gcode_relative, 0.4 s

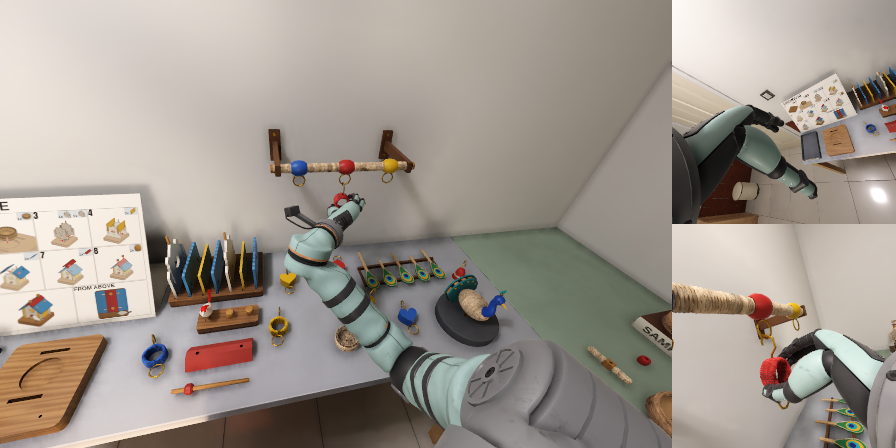R 505 -451 271, 77 -57 -27, -44 -79 42, 35, tips 13 14 105, 18 62 105, 4 61 106. L 391 201 635, 0 0 -100, -100 0 0, 81, tips 13 10 103, 18 -89 104, 3 -89 105. Base. Head -41 31. Camera 119 -59 600, 58 -57 -58, -66 -75 7

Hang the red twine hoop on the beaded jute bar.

T1 G91 G1 X0.0 Y0.0 Z-0.3 A0.2 B0.1 C0.0 S31.7
T1 M100 (index) 0.2 1.6 0.3
